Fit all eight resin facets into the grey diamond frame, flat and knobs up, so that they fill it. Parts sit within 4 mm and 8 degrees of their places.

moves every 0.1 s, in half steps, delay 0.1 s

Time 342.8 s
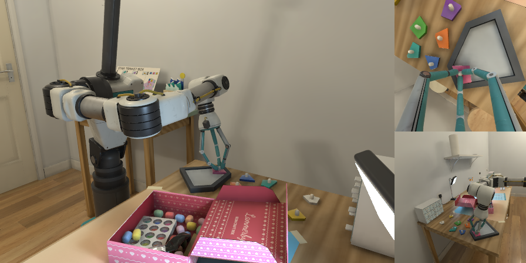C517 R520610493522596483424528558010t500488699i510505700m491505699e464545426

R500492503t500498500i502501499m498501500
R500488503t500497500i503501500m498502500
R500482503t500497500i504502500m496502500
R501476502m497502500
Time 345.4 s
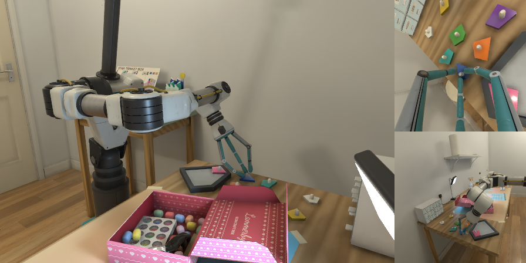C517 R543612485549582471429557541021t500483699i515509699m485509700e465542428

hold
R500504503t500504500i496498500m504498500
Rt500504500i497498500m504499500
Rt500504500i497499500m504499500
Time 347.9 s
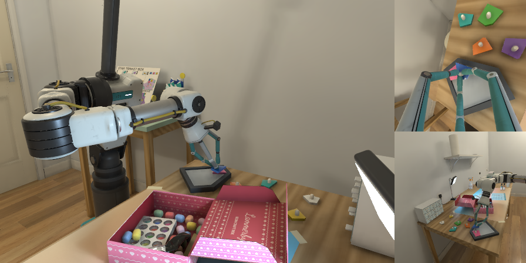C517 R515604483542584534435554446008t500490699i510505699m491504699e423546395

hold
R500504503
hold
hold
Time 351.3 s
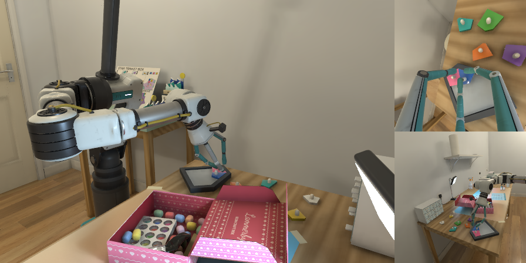C517 R522604481544584533434555449021t500483699i515508699m485508699e426547396

R647498455502532496500
R652502454502534496500
R646508456501534494500
R618512464501528494500
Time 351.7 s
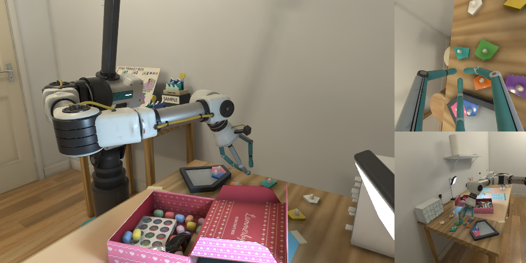C517 R545604474550583526427556462021t500483699i515508699m485508699e436547401

R586514475502520496500
R548510486500512497500
R523504494
hold
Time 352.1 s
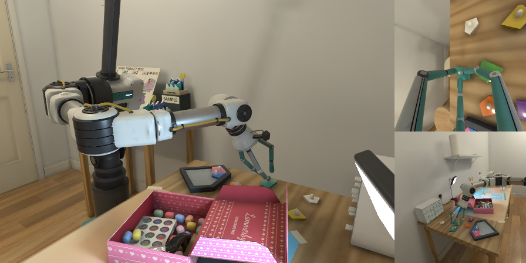C517 R559606469553582522424558470021t500483699i515508699m485508699e444548406

R501498502499502498500
hold
R500498503
hold
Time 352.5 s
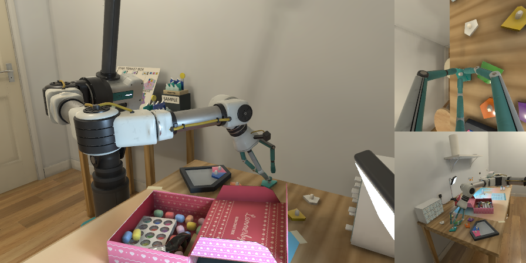C517 R559606469554581521424558471021t500483699i515508699m485508699e444548407

hold
R503508510
R505518519
R509528524
R509530524
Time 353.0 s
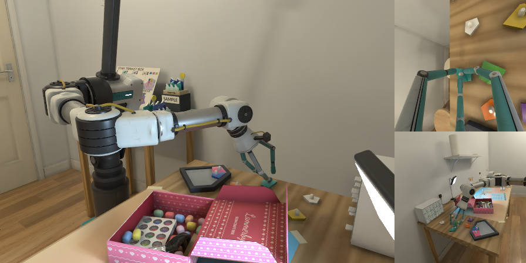C517 R560608470554581521424558470021t500483699i515508699m485508699e445549407

R507526518
R503520513t500502500i498499500m502499500
R501514507t500504500i496498500m504498500
R498508504m504498500
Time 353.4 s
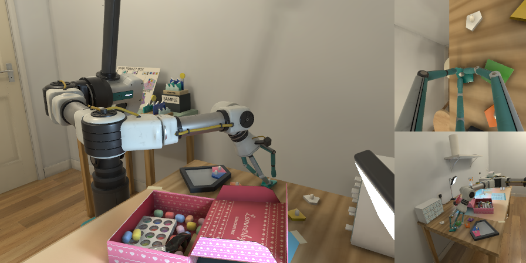C517 R561612472554581521424558471020t500484699i514508699m486508699e447551409

Rt500504500i496498500m504498500
R500504503t500504500i496498500m504498500
Rt500504500i496499500m504499500
Rt500504500i500502500m500502500
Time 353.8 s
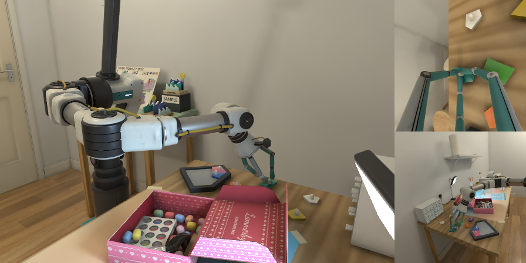C517 R561613472554581521424558471010t500489699i510504699m490504699e447551409

Rt500503499i496499499m504500499
Rt500505498i492497497m507498497
Rm508497498
Rt500505498
R500496503
R500478503
R497456503
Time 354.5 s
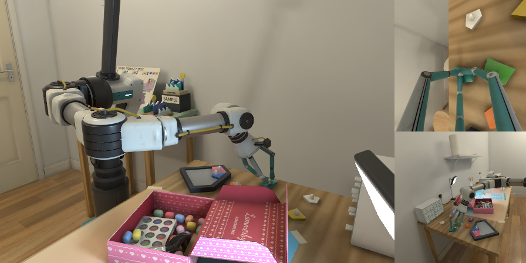C517 R561613473554581521424558471008t500490699i510504699m490504699e447551409

R481434503500506500500
R457430502500514500500
R418446501498528501500e460442471
R381468501500542503500e446440464
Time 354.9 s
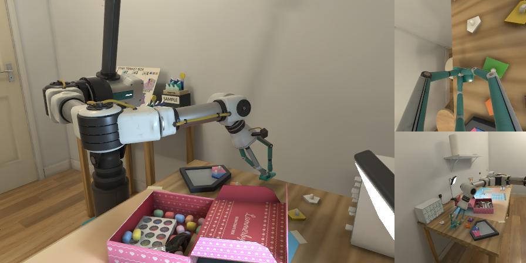C517 R558604472555581518423558474008t500490699i509504699m490505699e446547408

R348484499498552504500
R331494498499558506500
R324498498499562506500m508496497
R324498498501564504500
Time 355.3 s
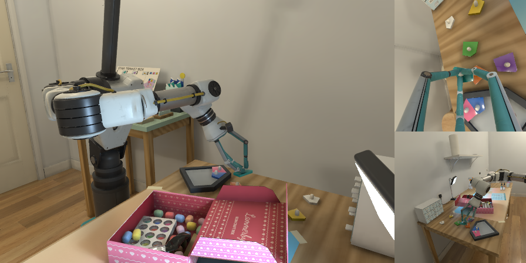C517 R535602471557582503418557496008t500490699i509504699m490505699e437537402

R338498500501558504500
R360498497500552503500e487472497
R399508498498538504500
R436518499498524504500
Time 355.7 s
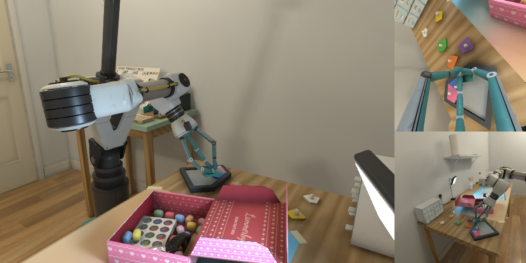C517 R510602470554583486420556521008t500490699i509504699m490505699e432532400

R467526501
R487526503500506503500
R494520502
hold
